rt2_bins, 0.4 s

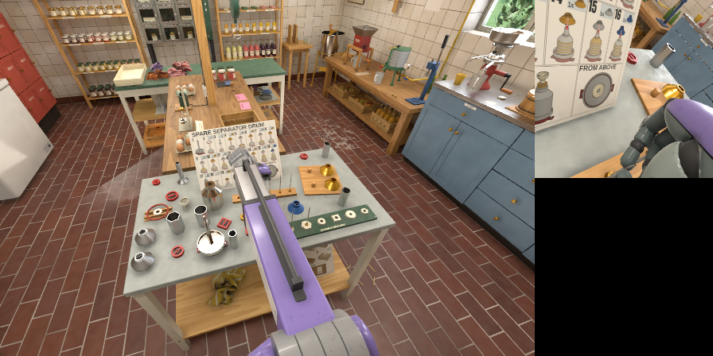R 688 -298 104, 0 0 -100, 17 -99 0, 0, tips 18 38 104, 20 55 103, 7 36 87, -9 31 78, -18 32 70. Base. Camera 25 122 833, 61 -43 -67, -57 -82 0

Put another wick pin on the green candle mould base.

0 127 128 133 128 128 128 255 129 131 128 129 127 128 128 126 124 128 127 125 128 128 124 128 128 128
